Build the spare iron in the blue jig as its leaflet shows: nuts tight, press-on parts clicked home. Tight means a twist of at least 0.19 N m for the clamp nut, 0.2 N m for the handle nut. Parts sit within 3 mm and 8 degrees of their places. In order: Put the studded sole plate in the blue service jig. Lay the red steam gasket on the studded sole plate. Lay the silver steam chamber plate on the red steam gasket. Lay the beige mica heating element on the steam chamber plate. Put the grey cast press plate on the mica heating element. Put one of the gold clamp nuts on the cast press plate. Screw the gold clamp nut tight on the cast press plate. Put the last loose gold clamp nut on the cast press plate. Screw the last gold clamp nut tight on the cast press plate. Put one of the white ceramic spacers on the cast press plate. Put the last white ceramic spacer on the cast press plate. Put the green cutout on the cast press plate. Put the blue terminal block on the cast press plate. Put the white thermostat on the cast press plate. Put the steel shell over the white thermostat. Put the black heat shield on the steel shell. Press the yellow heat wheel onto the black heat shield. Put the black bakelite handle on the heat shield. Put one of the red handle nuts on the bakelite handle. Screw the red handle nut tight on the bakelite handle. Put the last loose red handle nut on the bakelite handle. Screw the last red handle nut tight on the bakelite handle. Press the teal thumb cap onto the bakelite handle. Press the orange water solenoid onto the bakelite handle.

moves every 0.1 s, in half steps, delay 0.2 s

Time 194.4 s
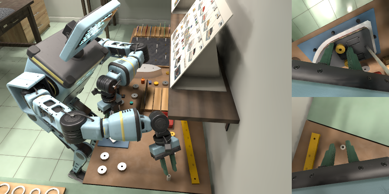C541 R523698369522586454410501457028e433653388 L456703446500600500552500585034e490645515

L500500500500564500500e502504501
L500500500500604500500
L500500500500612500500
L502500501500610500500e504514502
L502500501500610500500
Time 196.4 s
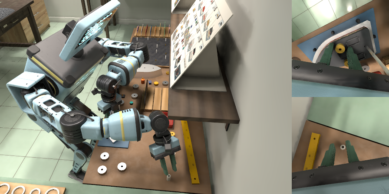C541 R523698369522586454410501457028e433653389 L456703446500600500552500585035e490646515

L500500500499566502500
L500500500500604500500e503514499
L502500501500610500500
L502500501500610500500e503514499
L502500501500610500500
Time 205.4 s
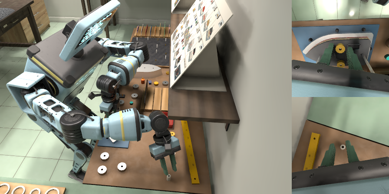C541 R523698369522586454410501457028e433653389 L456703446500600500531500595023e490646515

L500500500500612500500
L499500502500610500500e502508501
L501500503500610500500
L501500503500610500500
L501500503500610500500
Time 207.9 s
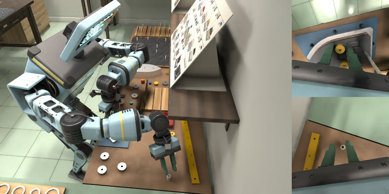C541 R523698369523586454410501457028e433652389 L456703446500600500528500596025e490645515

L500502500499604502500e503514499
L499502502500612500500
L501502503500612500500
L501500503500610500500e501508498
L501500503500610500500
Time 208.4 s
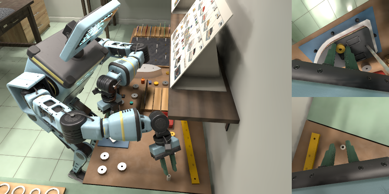C541 R522698369522586454410501457028e433653389 L456703446500600500590501544022e491649515

L501500503500610500500
L501500503500612500500e501512498
L502500501500596500514
L502500501500518500512
L502500501500436500500e499488502
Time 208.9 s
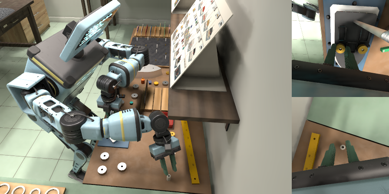C541 R522698369522586454410501457028e433653389 L456703446499600500586500449025e491652515

L500500500500398500500
L500500500500390500500
L500500500502388501500
L500500500502390501500e499488502
L500500500500390500500
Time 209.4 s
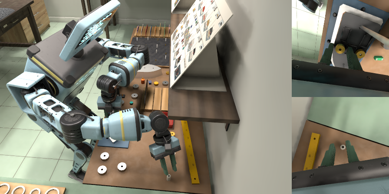C541 R523698369522586454410501457028e433652389 L456703446500600499598501519034e491650515

L499500502500390500500
L500498500500390500500e497484501
L500500500500404500465
L500500500500482500500
L500502500500564500500e501508498
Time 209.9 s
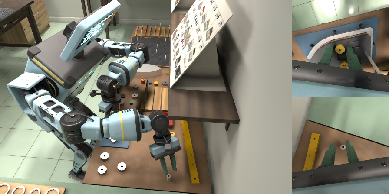C541 R523698369522586454410501457028e433653389 L456703446500600499535501594034e490646516

L502500501500602500500
L502500501500610500500
L502500501500612500500e501510498
L502500501500612500500
L502500501500610500500
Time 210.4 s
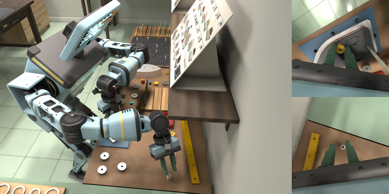C541 R522698369522586454410501457028e433653389 L456703446500600500590501544022e491649515

L502500501500610500500e502508501
L502500501500610500500
L502500501500602500500
L502500501500564500500
L502500501500522500500
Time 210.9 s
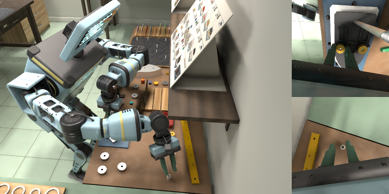C541 R522698369522586454410501457028e433653389 L456703446500600500589500454022e491652515

hold
hold
L502500501500452500515e499488502
L502500501500406500512
L502500501500390500500
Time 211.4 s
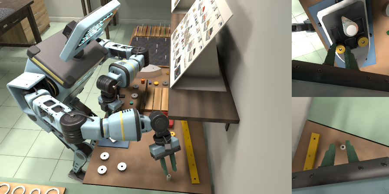C541 R522698369522586454410501457028e433653389 L456703446499600500581500442022e491652515

L500500500500388500500
L500500500500390500500e499486502
L500500500502390501500
L500500500502390501500
L500500500500390500500e497482501
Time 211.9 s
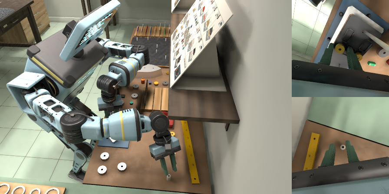C541 R523698369522586454410501457028e433653389 L456703446500600500592500539034e491649515

L500500500500390500500
L500500500500406500465
L500500500500482500500
L500500500500564500500e501508498
L499500502500602500500
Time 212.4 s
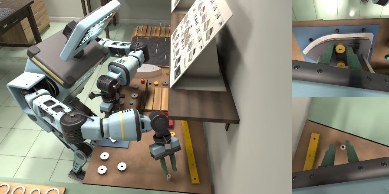C541 R523698369522586454410501457028e433653389 L456703446500600500531500595021e490647515

L499500502500612500500e502508501
L499500502500612500500
L499500502500612500500
L501500503500610500500
L501500503500610500500e502506501
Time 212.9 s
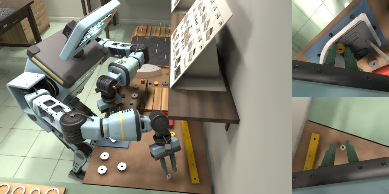C541 R522698369522586454410501457028e433653389 L456703446500600500597500524021e491650515

L501500503500610500500
L501500503500596500515
L503500503500518500514
L502500501500436500500e501494503
L500500500500398500500
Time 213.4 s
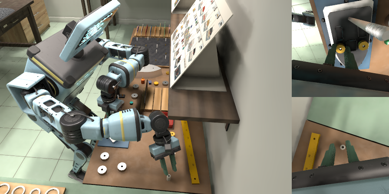C541 R523698369522586454410501457028e433653389 L456703446500600500585500447034e491652515

L498498499500390500500
L500498500500388500500e496484498
L500500500502390501500
L500500500500390500500
L500502500500390500500e497484501
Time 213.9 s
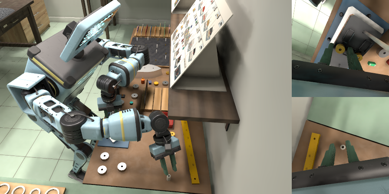C541 R523698369522586454410501457028e433653389 L456703446500600500592500539035e491649515

L500500500500390500500
L500500500500406500465
L500502500500482500500
L500500500500564500500
L500500500500602500500e504512502
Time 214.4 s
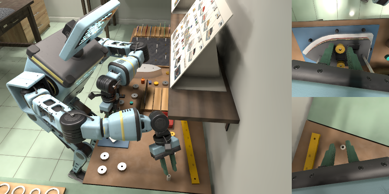C541 R523698369522586454410501457028e433652389 L456703446500600500526500596023e490647515

L500500500500610500500
L502500501500610500500e502508501
L502498501500610500500
L502498501500610500500
L502498501500610500500e501510498
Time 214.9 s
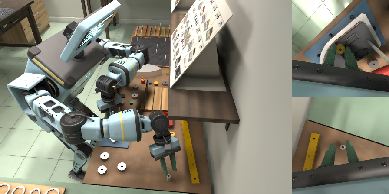C541 R523698369523586454410501457028e433652389 L456703446500600500597500524022e491650515

L502498501500610500500
L502498501500604500500
L502498501500564500500e500500500
hold
L502498501500504500500
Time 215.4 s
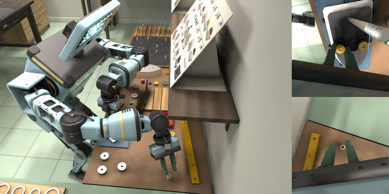C541 R523698369522586454410501457028e433653389 L456703446500600500580500439022e491652515

L502498501500500500500
L502498501500492500515
L502498501500452500513
L502498501500410500500
L500500500500394500500e499488502
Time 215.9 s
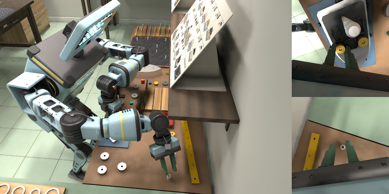C541 R523698369522586454410501457028e433653389 L456703446500600500582500443035e491652515

L500502500500390500500
L500502500500390500500
L500500500500390500500e498490499
L498500499500390500500
L498500499499390502500e497482501
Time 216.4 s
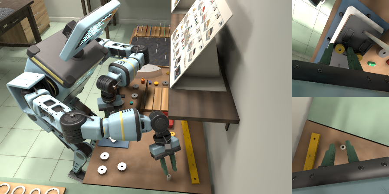C541 R523698369522586454410501457028e433653389 L456703446500600500588500548035e491649515

L500500500499390502500
L502500501500404500465
L500500500500482500500
L500500500500564500500
L500500500500604500500e501508498
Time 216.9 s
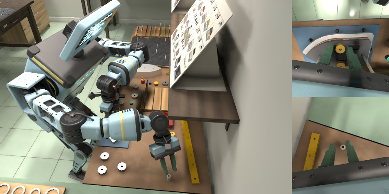C541 R523698369522586454410501457028e433653389 L456703446500600499526501597023e490647515

L500500500500610500500
L499500502500610500500
L499500502500610500500
L501500503500610500500e502510501
L502500501500610500500
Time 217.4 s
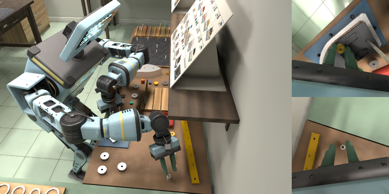C541 R523698369522586454410501457028e433653388 L456703446500600500594500535021e491651515

L502498501500610500500e500504500
L502498501500596500514
L502498501500518500500
L500500500500434500500
L500500500501396498500e498488499
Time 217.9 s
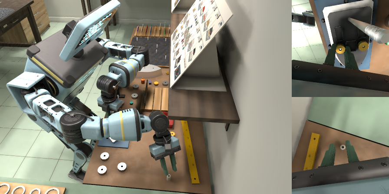C541 R523698369522586454410501457028e433652389 L456703446499600500585500447034e491652515

L500500500502390501500
L500500500500390500500e499488502
L500500500500390500500
L500500500500390500500e497482501
L500500500500390500500
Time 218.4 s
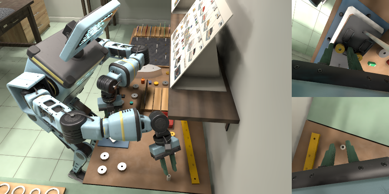C541 R523698369522586454410501457028e433653389 L456703446500600500587500549035e491650515

L500500500500390500500
L500500500500404500465
L500500500500482500500
L500500500500566500500e502506501
L500500500500604500500
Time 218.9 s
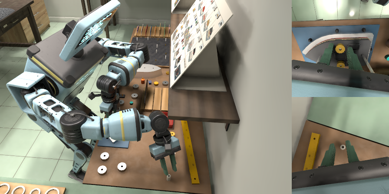C541 R523698369522586454410501457028e433652389 L456703446500600500531500595022e490647515

L500500500500610500500e502508501
L500500500500610500500
L499500502500610500500
L501500503500610500500e502508501
L501500503500610500500
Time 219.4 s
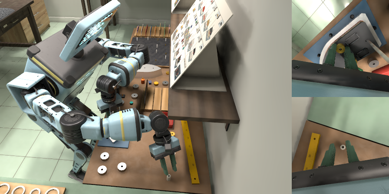C541 R522698369522586454410501457028e433653389 L456703446500600500594500534021e491650515

L502500501500610500500
L502500501500602500500
L502500501500564500500
L504500502500522500500
hold
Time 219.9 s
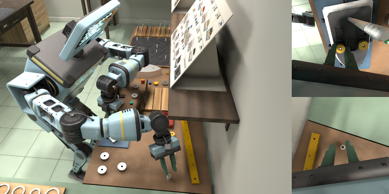C541 R522698369522586454410501457028e433652389 L456703446500600500579500439021e491653515

hold
L504500502500452500515e501490503
L504500502500406500514
L500500500502390501500
L498498499502390501500e496484498
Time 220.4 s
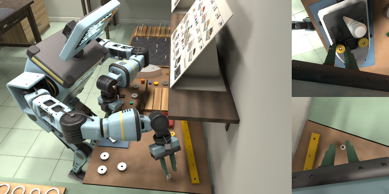C541 R523698369522586454410501457028e433653389 L456703446500600499595500468035e491652515

L500500500500390500500
L500500500500390500500
L500502500500390500500
L500500500500390500500e497482501
L500500500500390500500
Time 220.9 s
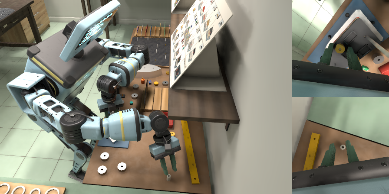C541 R523698369522586454410501457028e433653389 L456703446500600500582501557035e491650515

L500500500502404501465
L500500500500482500500
L500500500500566500500e503506503
L499500502500604500500
L499500502500610500500
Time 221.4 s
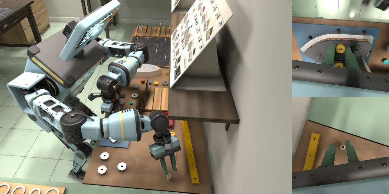C541 R523698369522586454410501457028e433653389 L456703446500600500539500592023e490648515

L499500502500610500500e502508501
L499500502500612500500
L501500503500610500500
L501500503500610500500
L501500503500610500500e502508501
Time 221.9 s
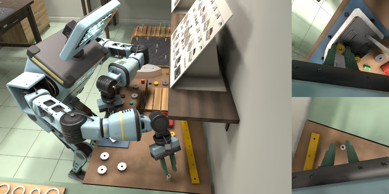C541 R522698369522586454410501457028e433653389 L456703446500600499599500514022e491651515

L501500503500598500514
L503500503502526501512
L504500502502448501500
L500500500500412500500e498488499
L498500499500406500500
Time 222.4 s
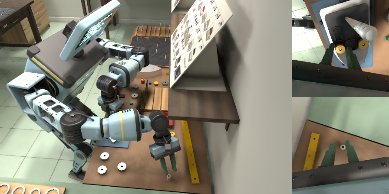C541 R523698369522586454410501457028e433653389 L456703446499600500593501463034e491653515

L500498500500408500500
L500500500500406500500
L500500500500406500500e499488502
L500500500502406501500
L500500500502406501500
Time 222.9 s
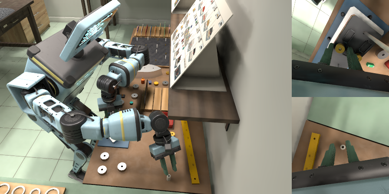C541 R523698369522586454410501457028e433653389 L456703446500600499587501549034e491650515

L500500500500420500465e499490502
L500500500500492500500
L500500500500568500500e500502500
L500500500500604500500
L500500500500610500500
